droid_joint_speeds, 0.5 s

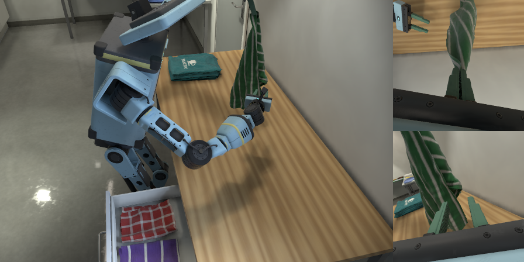R joints 68 25 -57 84 118 -32 -61, 575 34 1074, 27 96 -9, 96 -27 0, 36. L joints 154 29 -105 75 -67 95 38, 521 202 1387, 37 0 -93, 8 100 3, 2. Torso joints 487. Base. Camera 317 -1238 1893, -2 77 -64, 100 4 0

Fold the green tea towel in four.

[0.00, 0.00, 0.00, 0.00, 0.00, 0.00, 0.00, 0.67, 0.00, 0.00, 0.00, 0.00, 0.00, 0.00, 0.00, 1.00, 0.000, 0.000, 0.000, 0.000]
